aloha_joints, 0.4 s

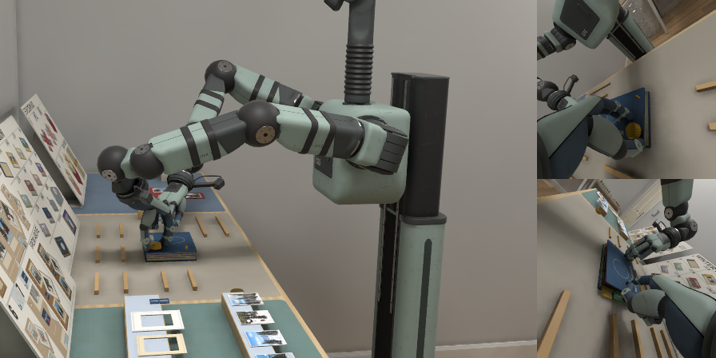R joints 118 20 42 108 1 7 -65, 498 30 15, 12 20 -97, 49 84 23, 0, tips 28 66 79, 24 92 102, 5 34 54, -8 31 49. L joints 107 16 19 46 -34 -93 -109, 545 195 37, 1 0 -100, 77 64 1, 33, tips 13 -16 104, 20 -62 105, 5 -62 105, -9 -34 55. Torso joints 607. Base. Camera 655 1667 469, -22 -96 -19, -97 22 3
[1.876, 0.273, 0.332, 0.810, -0.592, -1.622, -1.897, 0.41, 0.013, -0.016, 0.104, 0.020, -0.062, 0.105, 0.005, -0.062, 0.105, -0.009, -0.034, 0.055, 2.057, 0.343, 0.730, 1.880, 0.018, 0.129, -1.126, 0.00, 0.028, 0.066, 0.079, 0.024, 0.092, 0.102, 0.005, 0.034, 0.054, -0.008, 0.031, 0.049, 0.607, 0.000, 0.000, 0.000]

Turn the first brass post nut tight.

[2.194, 0.422, 0.178, 1.388, -0.395, -0.873, -1.464, 0.42, 0.012, -0.016, 0.104, 0.020, -0.062, 0.105, 0.005, -0.062, 0.105, -0.009, -0.034, 0.056, 2.059, 0.331, 0.727, 1.873, 0.040, 0.119, -1.116, 0.00, 0.027, 0.067, 0.080, 0.022, 0.082, 0.105, 0.005, 0.034, 0.054, -0.008, 0.031, 0.049, 0.605, 0.000, 0.000, 0.000]
